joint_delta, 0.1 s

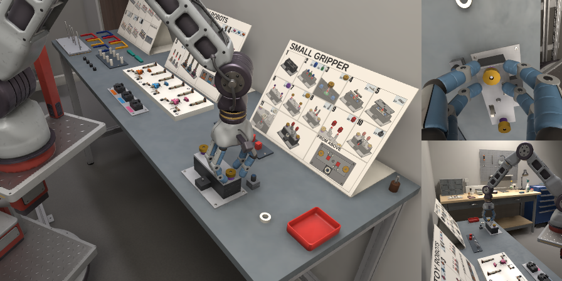R joints -16 36 104 0 41 149, 800 149 79, 0 0 -100, -69 -73 0, 31, tips 19 -23 146, 18 24 147, -18 23 147, -18 -23 147. Torso joints 439. Camera 1029 -472 619, -34 75 -56, 91 41 0

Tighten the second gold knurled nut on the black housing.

R498495504493495412499t500500500i500500500m500500500r500500500
